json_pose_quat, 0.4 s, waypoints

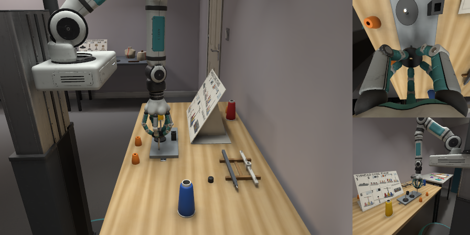R 335 86 110, 0 0 -100, 48 -88 0, 39, tips 0 -23 143, 29 -10 146, 18 24 145, -18 23 145, -29 -11 146. Base. Camera 385 -912 589, 3 92 -39, 100 -3 -2
{"arm": {"position": [0.335, 0.086, 0.110], "rotation": [0.002, -0.969, -0.246, 0.001], "gripper": 0.039, "thumb": [0.000, -0.023, 0.143], "index": [0.029, -0.010, 0.146], "middle": [0.018, 0.024, 0.145], "ring": [-0.018, 0.023, 0.145], "little": [-0.029, -0.011, 0.146]}, "base": [0.000, 0.000, 0.000]}

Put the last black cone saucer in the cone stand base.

{"arm": {"position": [0.335, 0.086, 0.086], "rotation": [0.014, -0.969, -0.246, 0.002], "gripper": 0.023, "index": [0.019, -0.006, 0.142], "middle": [0.013, 0.018, 0.142], "ring": [-0.013, 0.017, 0.142], "little": [-0.019, -0.006, 0.141]}}
